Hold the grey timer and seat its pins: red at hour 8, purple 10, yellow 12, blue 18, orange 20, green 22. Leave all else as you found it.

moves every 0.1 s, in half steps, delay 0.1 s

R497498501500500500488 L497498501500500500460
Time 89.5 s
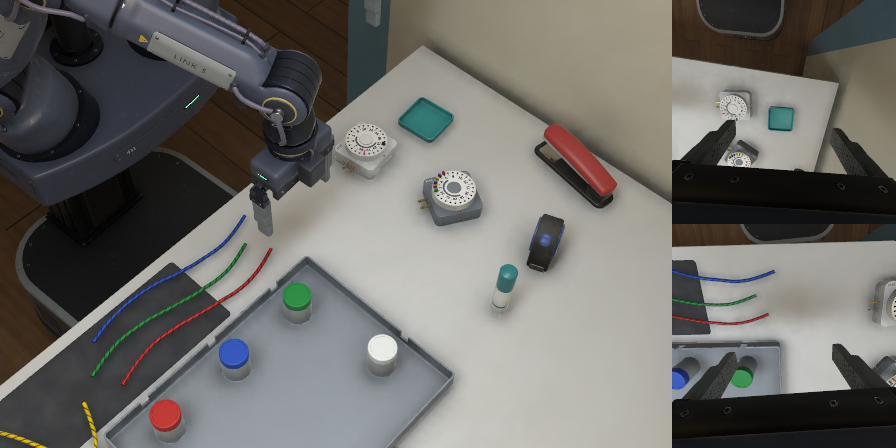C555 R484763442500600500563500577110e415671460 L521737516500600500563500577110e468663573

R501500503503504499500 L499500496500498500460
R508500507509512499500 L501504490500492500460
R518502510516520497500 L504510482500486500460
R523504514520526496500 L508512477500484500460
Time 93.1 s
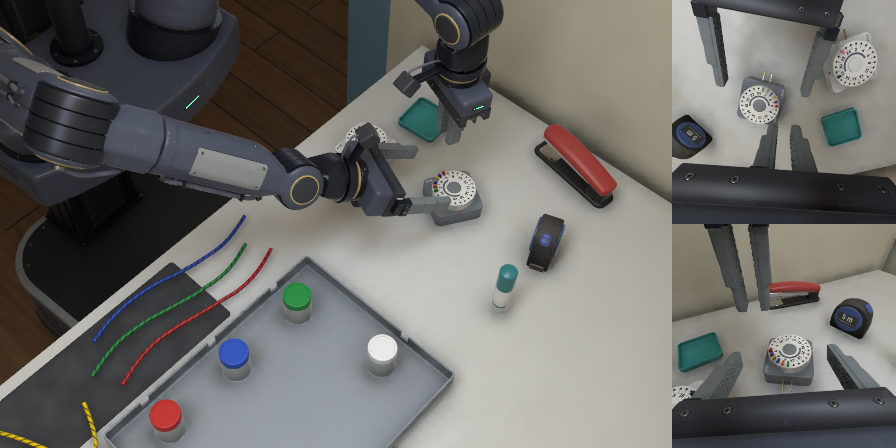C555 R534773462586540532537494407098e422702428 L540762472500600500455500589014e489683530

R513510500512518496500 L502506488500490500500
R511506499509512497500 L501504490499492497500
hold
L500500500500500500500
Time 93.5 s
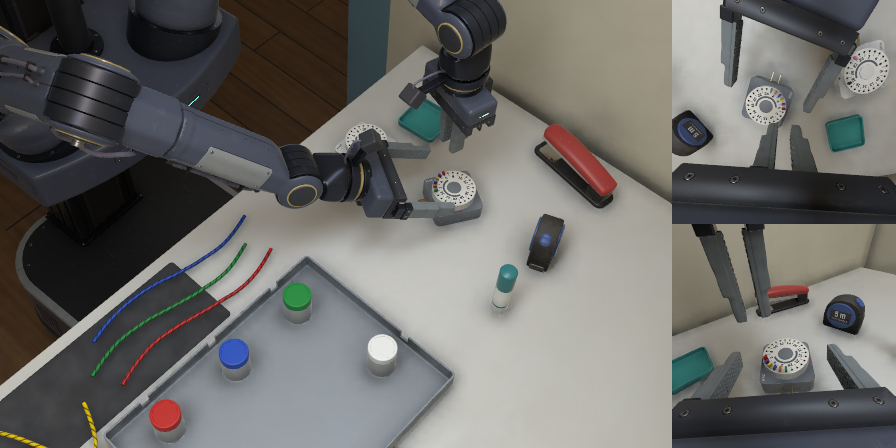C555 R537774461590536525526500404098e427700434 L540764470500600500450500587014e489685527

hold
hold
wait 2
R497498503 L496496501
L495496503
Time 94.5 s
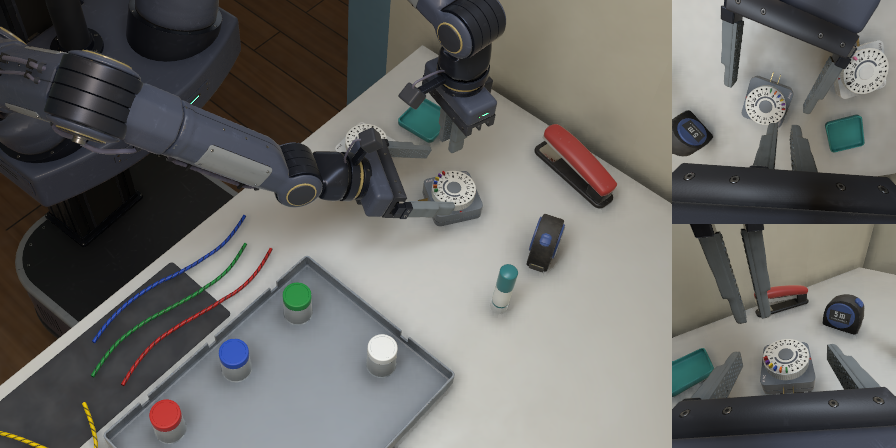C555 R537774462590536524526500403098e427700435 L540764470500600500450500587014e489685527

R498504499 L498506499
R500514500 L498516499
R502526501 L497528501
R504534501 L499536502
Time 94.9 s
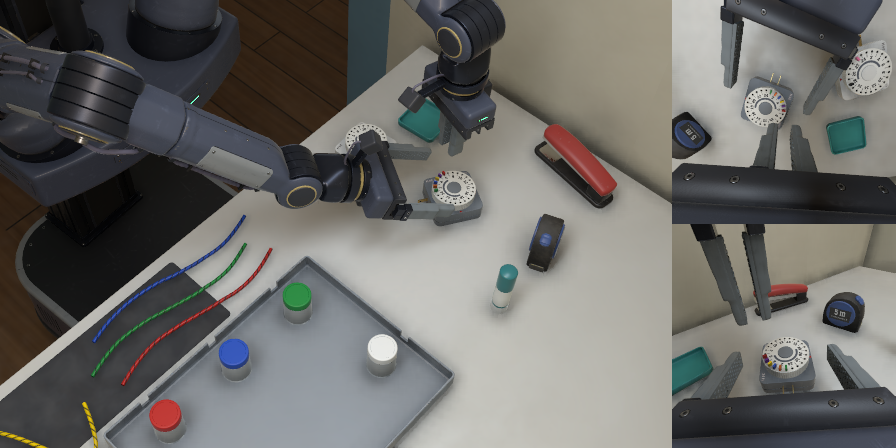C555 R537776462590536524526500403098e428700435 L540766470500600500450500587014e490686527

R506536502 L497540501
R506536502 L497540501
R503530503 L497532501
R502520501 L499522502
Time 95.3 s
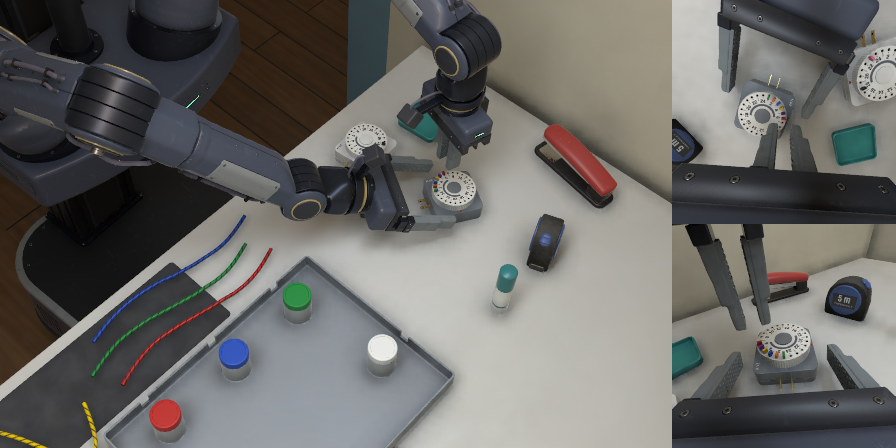C555 R538784462590536524526500403098e432706435 L540774470500600500450500587014e491688525

R499510502 L499510502
L497504501
R497500501
hold
hold
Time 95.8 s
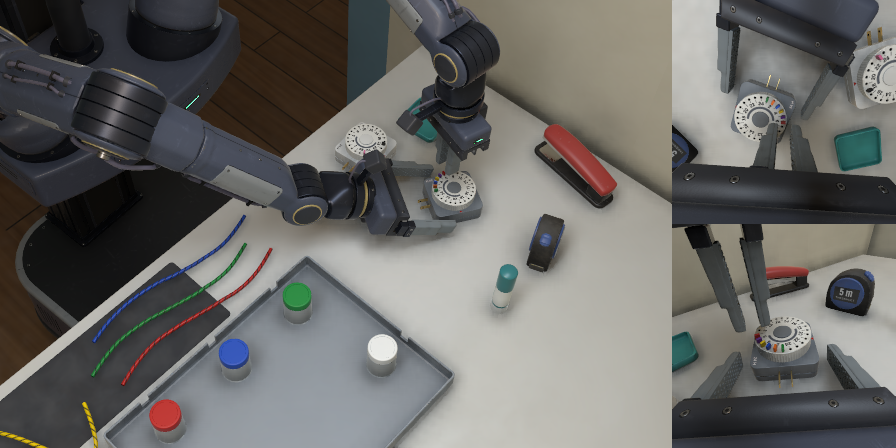C555 R539786462590536524526500403098e433708436 L540777470500600500450500587014e492689525

hold
R497498501500500500460
R497498501500500500460
R497498501500500500460
hold
R499498502500500500460
R500498500500500500460
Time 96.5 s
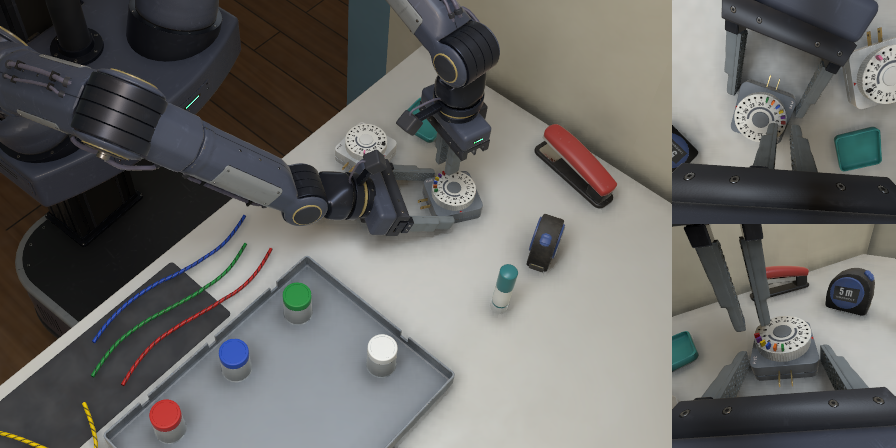C555 R539786462590536524526500403075e433708436 L540777470500600500450500587014e492689525

R498498499500500500490
R497498501500500500490
R497498501500500500490 L499502502
L500510500
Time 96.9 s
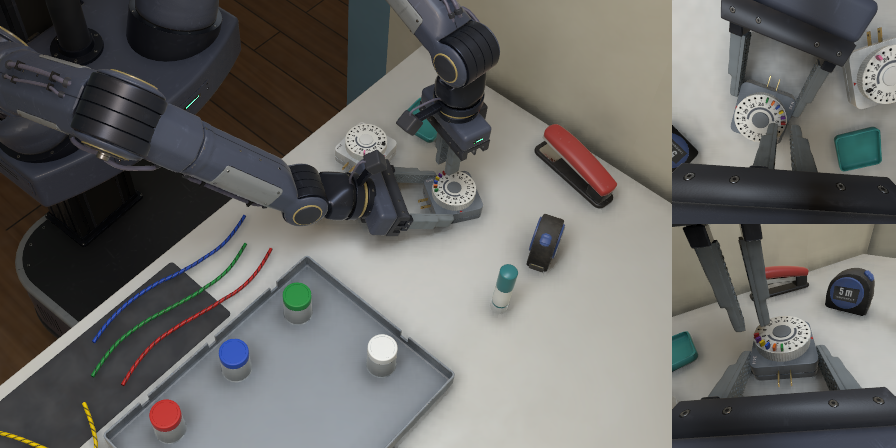C555 R539786462590536524526500403074e433708435 L540777470500600500450500587014e492689525

L500518500
L500516500
L500510500
hold
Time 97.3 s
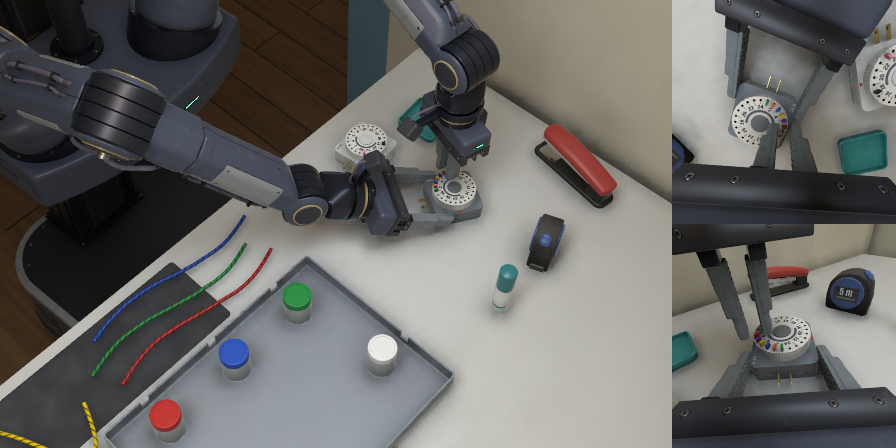C555 R539786462590536524526500403074e433708435 L541780470500600500450500587014e492690524

hold
hold
L497498501500500500486
hold
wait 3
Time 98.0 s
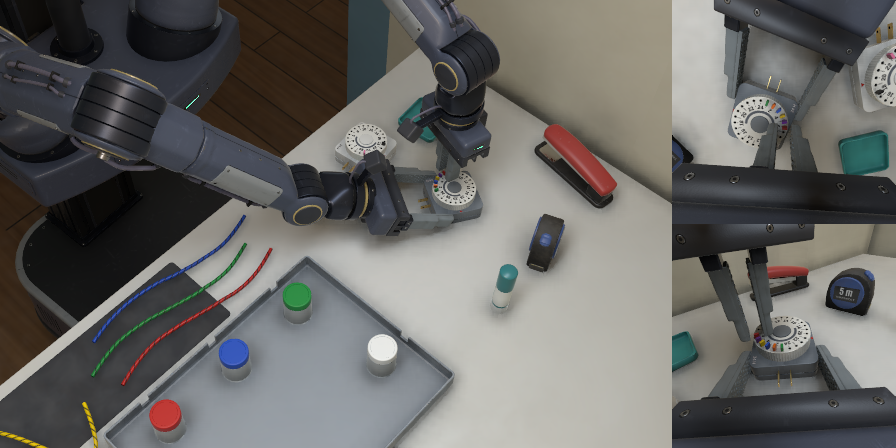C555 R539786462590536524526500403074e433708435 L541780470500600500450500587009e493690524

hold
L498496499
L498490499
L498482499
L497474501
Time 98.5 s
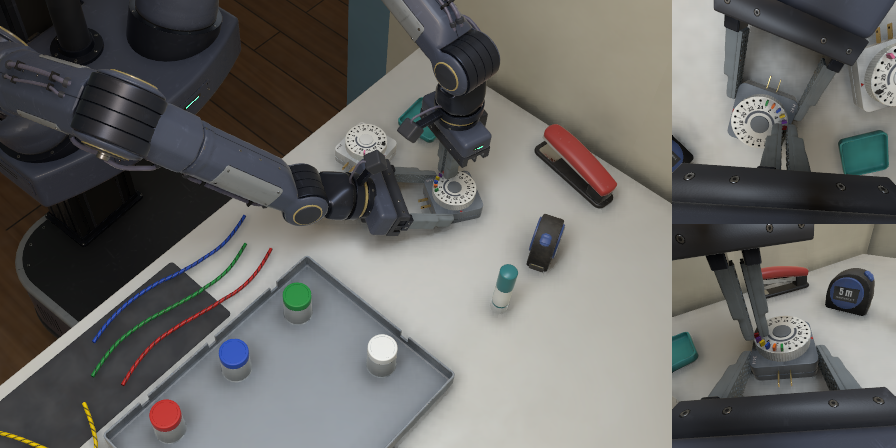C555 R539786462590536524526500403074e433708435 L541780470500600500450499587005e493690524

R497502501 L497474501
L497480501
L500488500500502500500
L502492501500512500500
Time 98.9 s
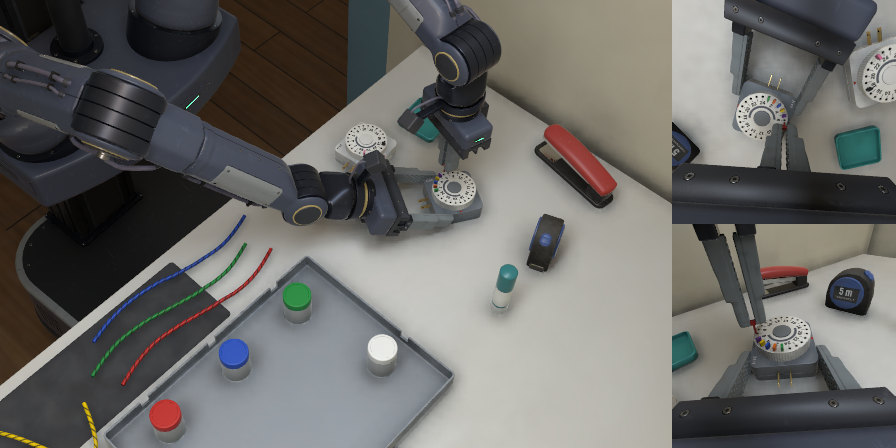C555 R539786462590536524526500403074e433708435 L541776470500600500450500587005e492689525

L504498501500524500500
L508500503500536500500
L509500503500544500500
L509498503500548500500
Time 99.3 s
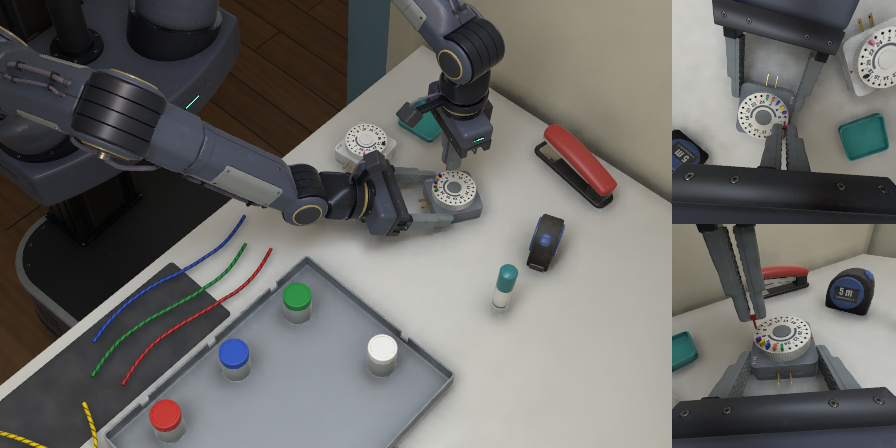C555 R539786462590536524526500403074e433708435 L542775470500600500464500593005e493689525

L509500503500544500500
L508498501500536500500
L504500499500524500500
L500504500
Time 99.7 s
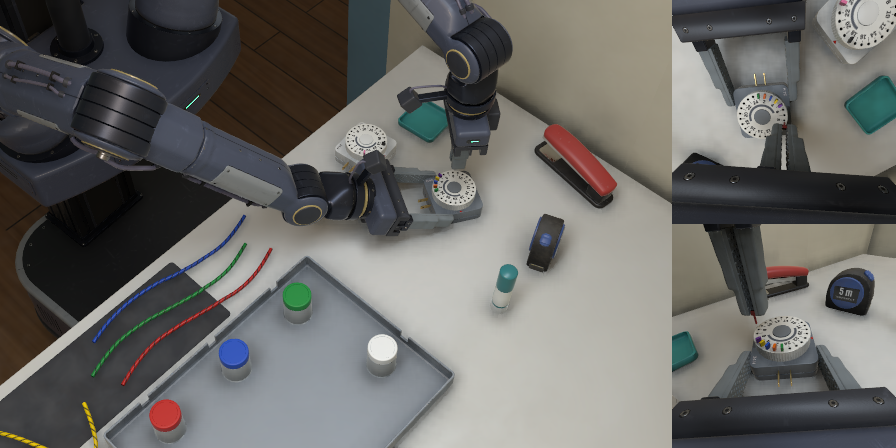C555 R539786462590536524526500403074e433708435 L544775470499600500495500600005e495691526

L499508502501504498500
L497508501
L497504501
hold
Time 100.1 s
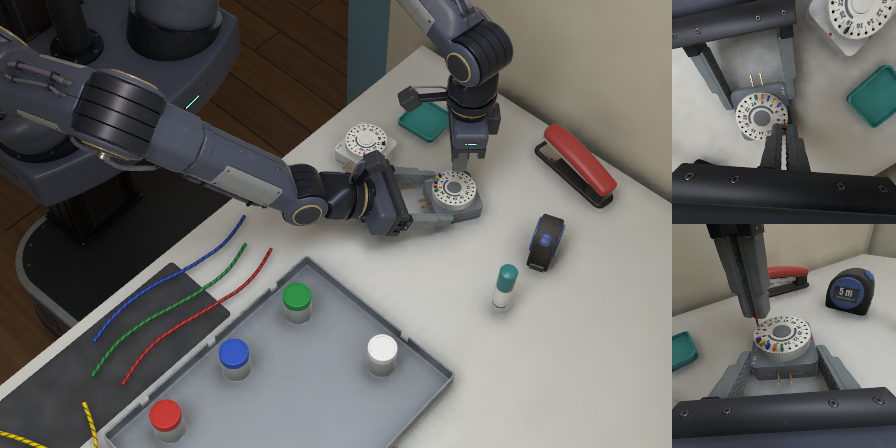C555 R539786462590536524526500403074e433708435 L544777470500600501501499600005e496692526

hold
hold
L497500501
hold
L497500501
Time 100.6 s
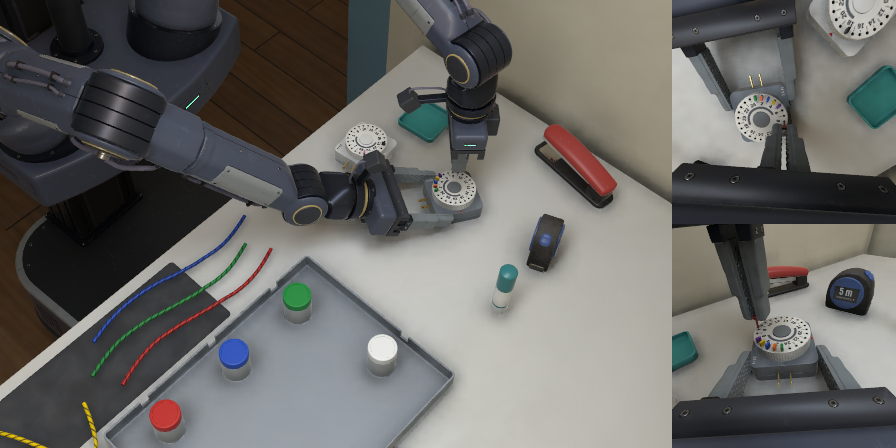C555 R539786462590536524526500403074e433708435 L544777470500600501500499600005e496692526

hold
L497500501
L498502499
hold
L497502501
hold
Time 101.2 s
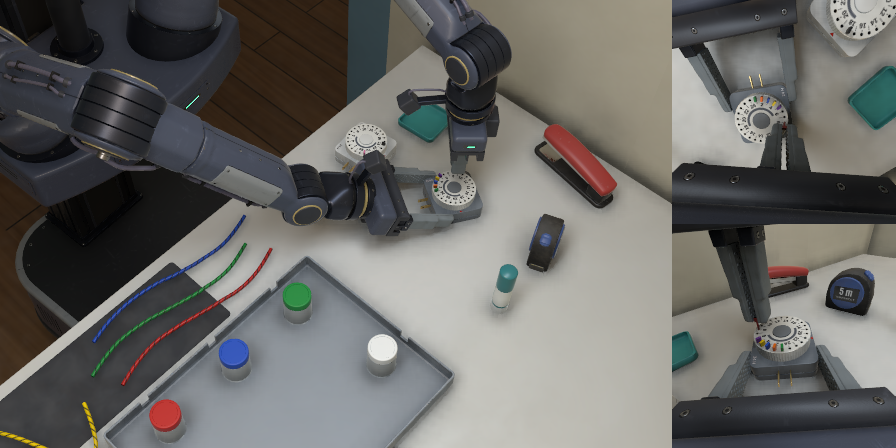C555 R539786462590536524526500403074e433708435 L544778470500600501500499600005e496692526

hold
hold
L497504501
L497510501
L497516501
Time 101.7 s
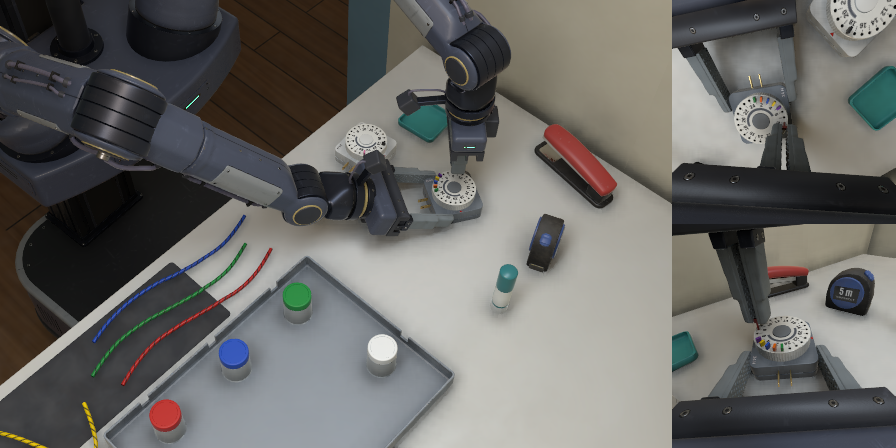C555 R539786462590536524526500403074e433708435 L544778470500600500500500600005e496692526

L497516501
L497512501
hold
L497502501
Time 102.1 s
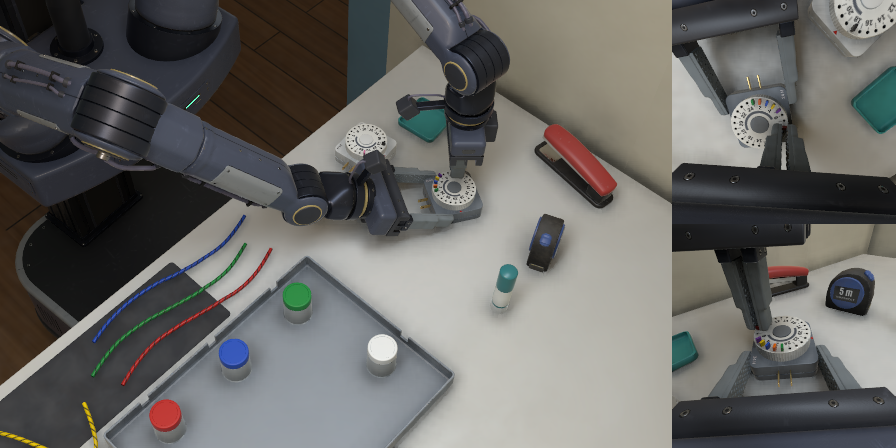C555 R539786462590536524526500403074e433708435 L544781470500600500500500600005e496693526

L497498501
hold
hold
hold
L497498501500500500510
L497498501500500500509
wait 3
L500498500
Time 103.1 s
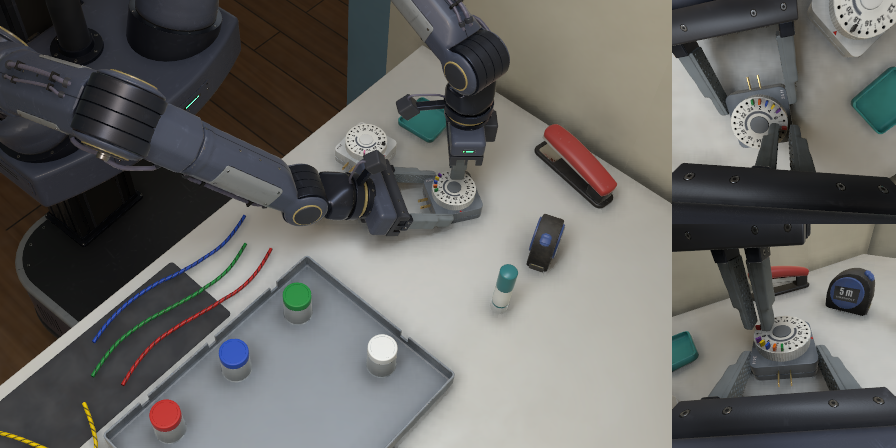C555 R539786462590536524526500403074e433708435 L544781470500600501500499600015e496693526

L500494500
L498486499
L496482501498492499500
L492486499498478499500
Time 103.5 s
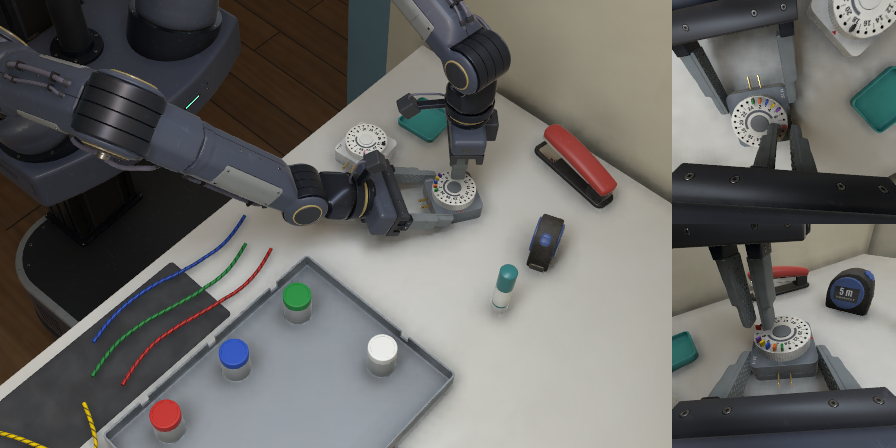C555 R539786462590536524526500403074e433708435 L544779470500600501500499600014e496693526

L488494498500458500500
L484496497500440500500
L482498498500430500500
L480498498500426500500
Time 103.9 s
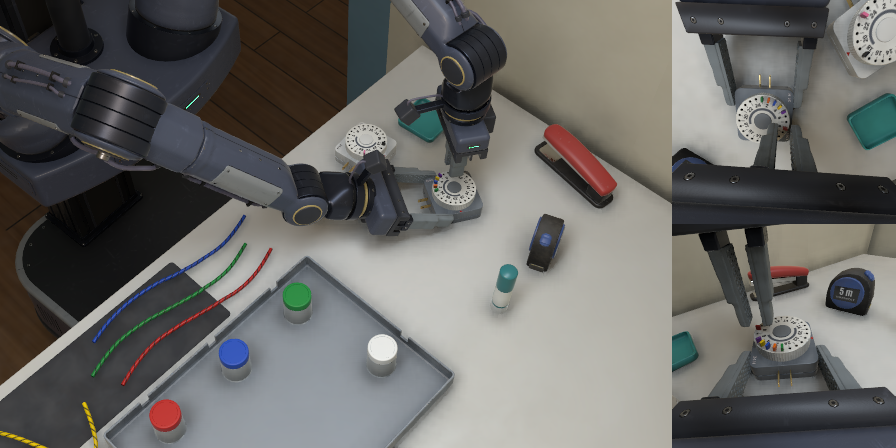C555 R539786462590536524526500403074e433708435 L542778470500600500473500596014e494691525

L480500498500436500500e490496491
L486498498500450500500
L492502499500470500500
L494508500500486500500
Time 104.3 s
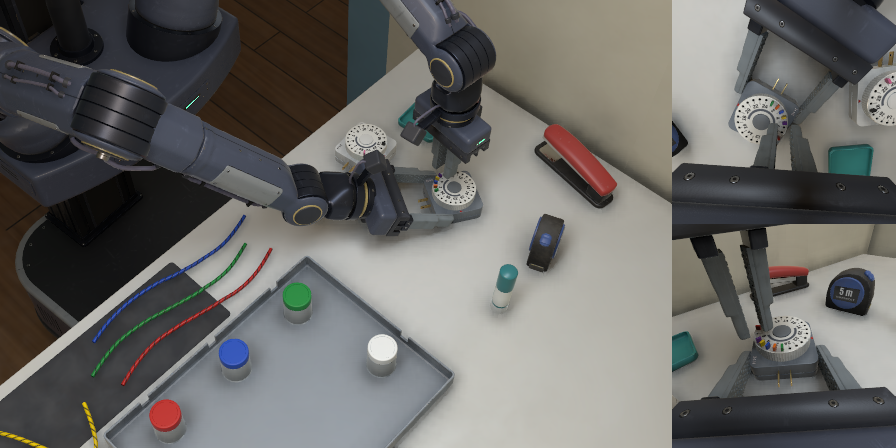C555 R539786462590536524526500403074e433708435 L539778469500600500433500575014e491689523

L496512501
L497510501
L499506502
hold
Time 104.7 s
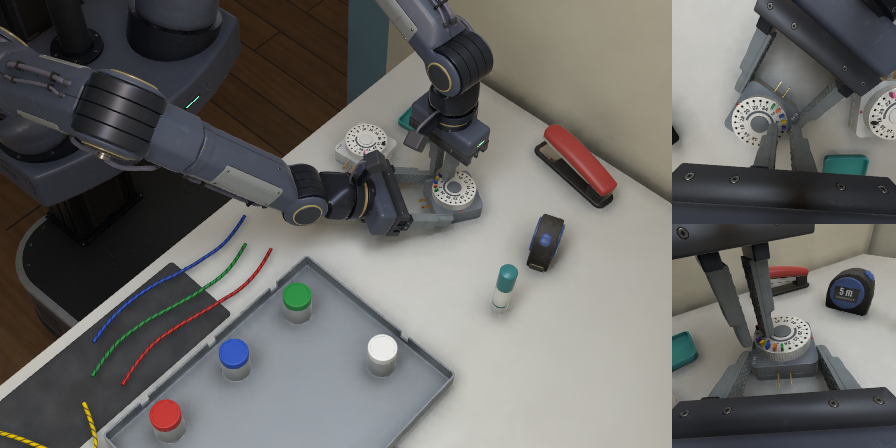C555 R539786462590536524526500403074e433708435 L539780469500600500429500570014e490689523

hold
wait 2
L500498500
hold
hold
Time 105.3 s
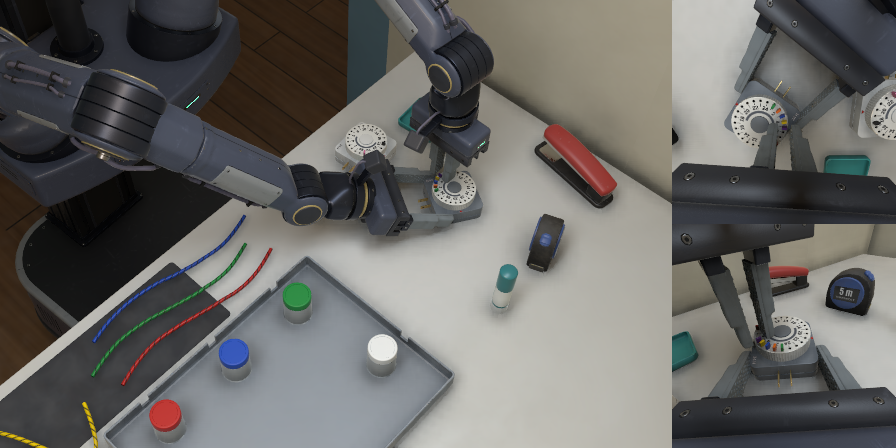C555 R539786462590536524526500403074e433708435 L539780469500600500429500570014e491689523

hold
L497498501500502500486
hold
L499498502500500500500
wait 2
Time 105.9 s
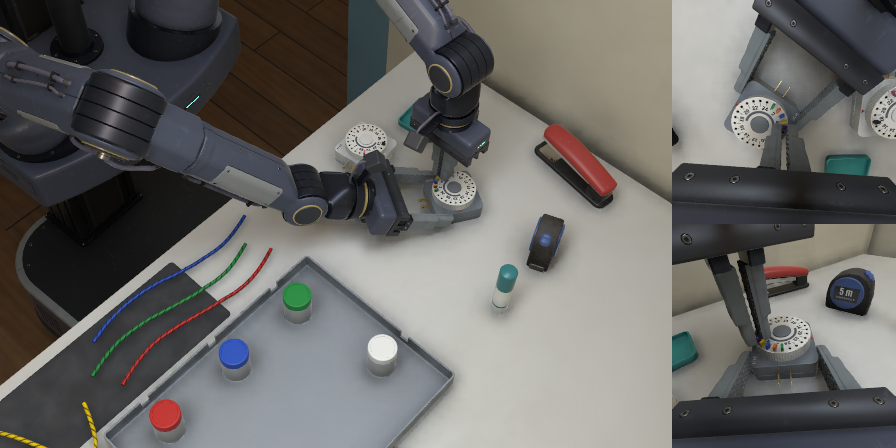C555 R539786462590536524526500403074e433708435 L539780469500600500430500571005e491690523

hold
L497494501
L497488501
L497480501
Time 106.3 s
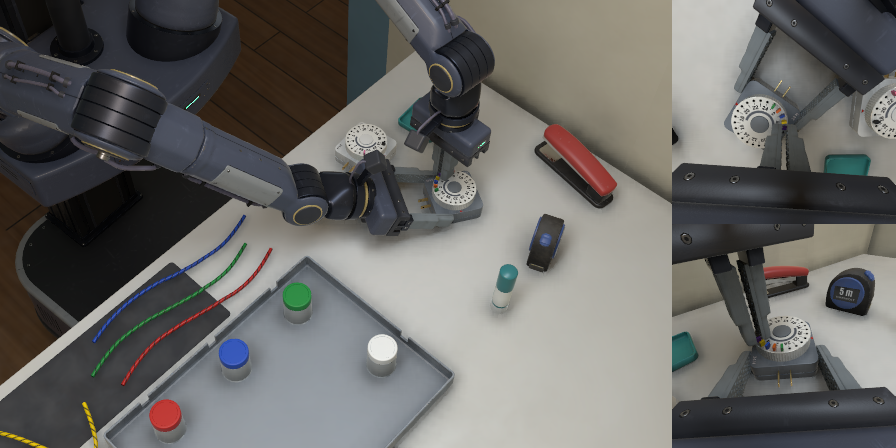C555 R539786462590536524526500403074e433708436 L539780469500600500429500571005e491690523

L498474499
L498474499
L497482501
L499490502500508500500
